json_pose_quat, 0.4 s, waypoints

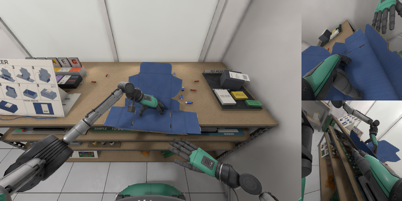R 250 -154 785, 22 29 -93, 58 73 36, 30, tips 56 104 74, 26 143 97, 4 153 101, -18 145 97, -40 124 84. L 483 -2 835, 1 -2 -100, -13 99 -3, 96, tips 15 11 122, 21 -106 124, 4 -107 125, -12 -107 122, -28 -104 102. Base. Head 0 42. Camera 120 0 1334, 68 0 -73, 0 -100 0
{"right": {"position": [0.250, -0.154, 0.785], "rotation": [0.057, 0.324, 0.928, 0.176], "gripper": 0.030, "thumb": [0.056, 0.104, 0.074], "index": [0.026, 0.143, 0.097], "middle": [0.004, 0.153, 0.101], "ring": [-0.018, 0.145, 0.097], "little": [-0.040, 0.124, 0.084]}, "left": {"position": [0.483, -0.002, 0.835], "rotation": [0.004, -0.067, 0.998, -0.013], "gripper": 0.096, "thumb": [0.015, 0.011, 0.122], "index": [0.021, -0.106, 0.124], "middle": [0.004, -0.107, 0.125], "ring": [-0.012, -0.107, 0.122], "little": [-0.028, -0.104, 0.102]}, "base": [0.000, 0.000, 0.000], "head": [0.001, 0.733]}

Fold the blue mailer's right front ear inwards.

{"right": {"position": [0.265, -0.179, 0.774], "rotation": [0.091, 0.413, 0.885, 0.196], "index": [0.027, 0.143, 0.097]}, "left": {"position": [0.481, -0.002, 0.827], "rotation": [-0.001, -0.068, 0.998, -0.011], "gripper": 0.087, "thumb": [0.018, 0.008, 0.123], "middle": [0.005, -0.104, 0.127], "little": [-0.028, -0.105, 0.103]}}
